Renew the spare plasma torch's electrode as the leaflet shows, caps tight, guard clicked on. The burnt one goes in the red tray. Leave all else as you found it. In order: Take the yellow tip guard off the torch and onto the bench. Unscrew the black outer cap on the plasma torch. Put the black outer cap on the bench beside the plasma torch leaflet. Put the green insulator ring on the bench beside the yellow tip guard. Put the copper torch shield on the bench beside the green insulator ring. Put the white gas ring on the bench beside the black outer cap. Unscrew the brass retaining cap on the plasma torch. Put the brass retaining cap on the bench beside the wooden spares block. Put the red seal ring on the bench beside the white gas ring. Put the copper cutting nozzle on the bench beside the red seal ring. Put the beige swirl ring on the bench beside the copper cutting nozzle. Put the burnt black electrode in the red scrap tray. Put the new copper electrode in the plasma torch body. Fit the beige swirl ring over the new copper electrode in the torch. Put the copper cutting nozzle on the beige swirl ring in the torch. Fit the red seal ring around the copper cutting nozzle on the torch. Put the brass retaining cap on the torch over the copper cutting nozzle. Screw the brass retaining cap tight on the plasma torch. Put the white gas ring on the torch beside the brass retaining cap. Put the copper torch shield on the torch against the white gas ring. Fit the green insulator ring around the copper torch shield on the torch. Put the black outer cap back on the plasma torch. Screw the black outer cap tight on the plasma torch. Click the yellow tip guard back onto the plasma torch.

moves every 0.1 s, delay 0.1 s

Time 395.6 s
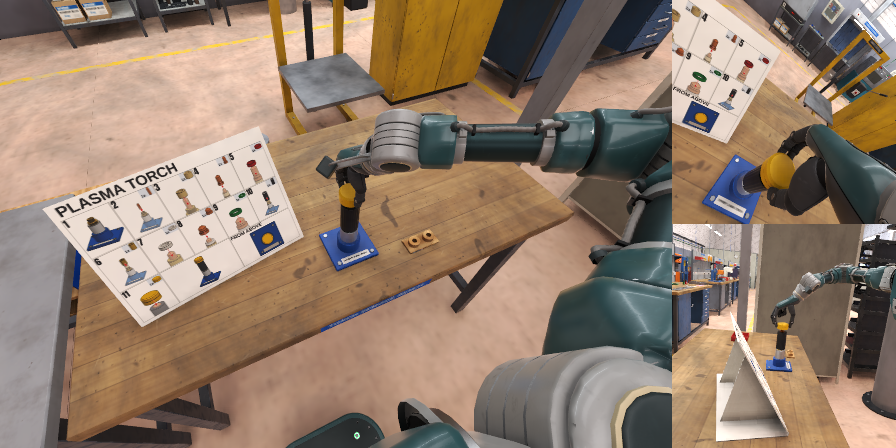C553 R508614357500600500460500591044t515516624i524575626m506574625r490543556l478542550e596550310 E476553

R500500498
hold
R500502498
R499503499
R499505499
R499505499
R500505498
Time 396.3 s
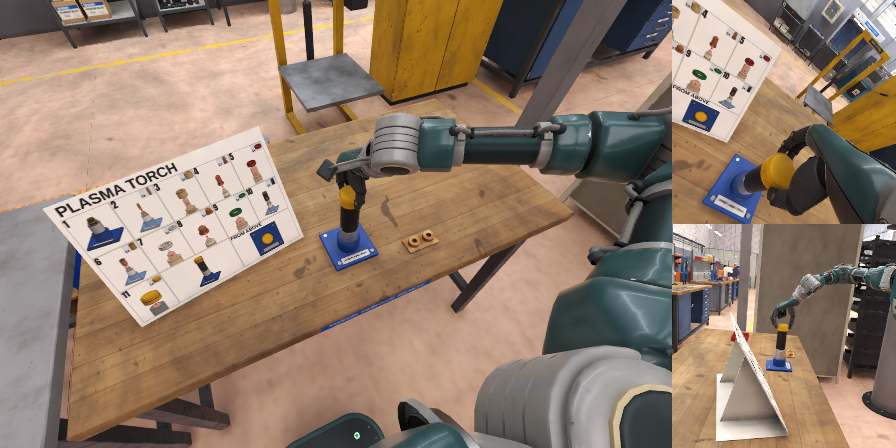C553 R508616357500600500460500591044t515516624i524575626m506574625r490543556l478542550e596550310 E476553

R500505498
R500505498
R499505499
R499506498
R499506498
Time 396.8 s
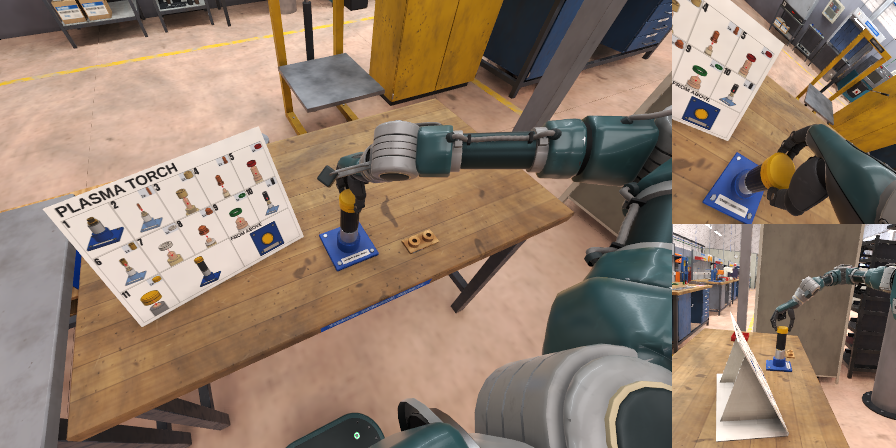C553 R508619357500600500460500591044t515516624i524575626m506574625r490543556l478542550e596551310 E476553

R500505498
R500505498
R500505498
hold
R499500499500500500500
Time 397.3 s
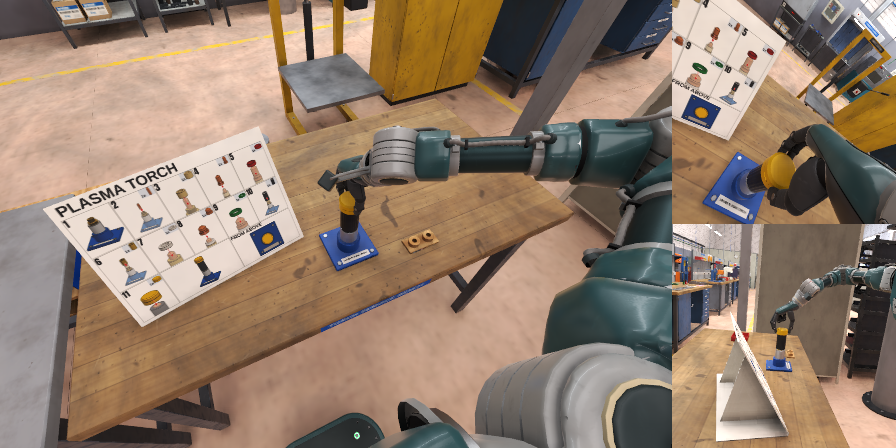C553 R508620357499600500460500591044t515516624i524575626m506574625r490543556l478542550e596552310 E476553

hold
R500500498
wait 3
R499500498500500499500
R499499498
R499498498
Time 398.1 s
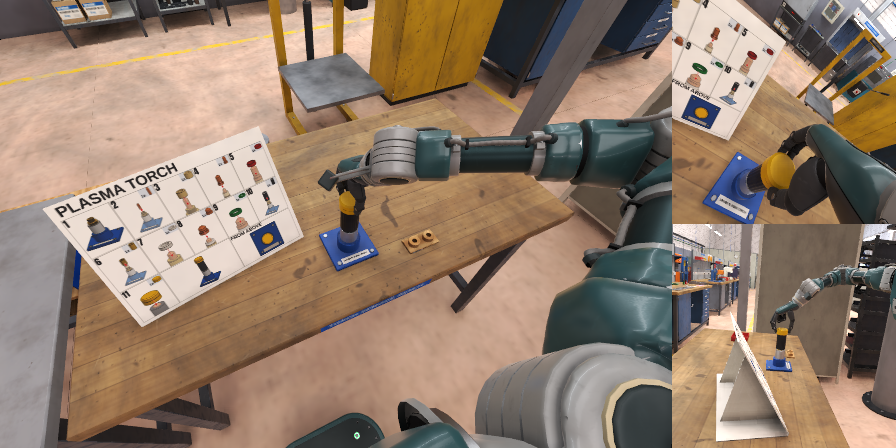C553 R508620357500600500460500591044t515516624i524575626m506574625r490543556l478542550e596552310 E476553

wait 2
Rt501514498i500493499m500493498
Rt500499500i500499500m500499500
Ri500501500m500501500
Rt500498500i499502500m500501500
Rt500499500i500502500m500502500
Rt500498500i500502500m500502500
Rt500493500i500508500m500509500r500498504l500499503
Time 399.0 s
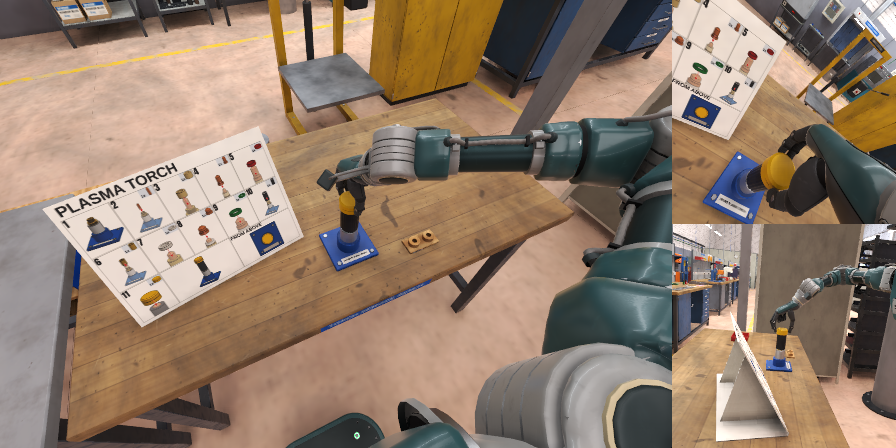C553 R508620357500600500460500591049t515513624i524578626m506577626r490543556l478542550e596552310 E476553

Rt500490500i500511500m500513499
Rt500492500m500510500r500498507l501498506
Rt500496500r500499505l500499503
Rm500501500r500500504
Rr500500502l500500502
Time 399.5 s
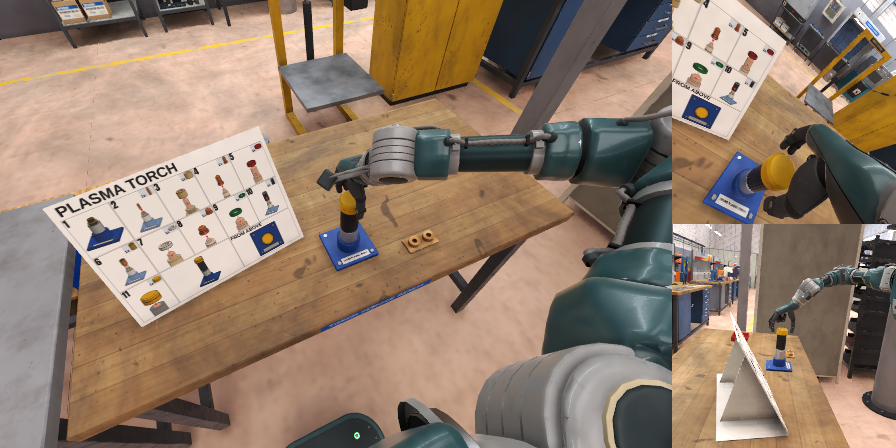C553 R508620357500600500460500591070t515504624i524589626m506589626r490541563l478540556e596552310 E476553

Rr500500502
R500499499r500500502
Rl500500502
Rr500500501
R499495498
R499488498l501499501
R501478498
